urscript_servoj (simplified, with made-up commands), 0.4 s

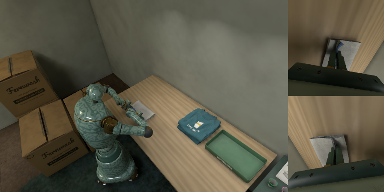R joints 72 36 -90 130 64 -112 36, 445 -106 34, 55 3 -83, -83 -3 -55, 4. L joints 71 35 -89 129 68 -119 44, 443 112 34, 55 3 -84, 84 3 55, 5. Torso joints 267. Base. Camera -68 -1202 1428, 35 66 -67, 81 -57 -14
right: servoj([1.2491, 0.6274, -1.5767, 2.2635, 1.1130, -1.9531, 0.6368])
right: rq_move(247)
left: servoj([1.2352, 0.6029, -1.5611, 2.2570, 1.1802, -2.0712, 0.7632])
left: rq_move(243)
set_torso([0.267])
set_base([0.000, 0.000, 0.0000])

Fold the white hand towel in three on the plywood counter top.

right: servoj([1.2450, 0.6253, -1.5805, 2.2640, 1.1042, -1.9546, 0.6395])
right: rq_move(245)
left: servoj([1.2268, 0.6050, -1.5676, 2.2626, 1.1565, -2.0714, 0.7688])
